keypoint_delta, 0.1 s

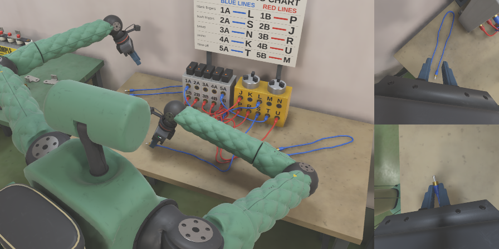R -172 1040 1115, -48 87 12, 25 0 97, 12. L -263 896 1537, 42 91 8, 20 0 -98, 27. Base. Camera 1076, -2 65 76, 100 3 0

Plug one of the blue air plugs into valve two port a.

R511467506505501527504501502 L500500500 B500500500
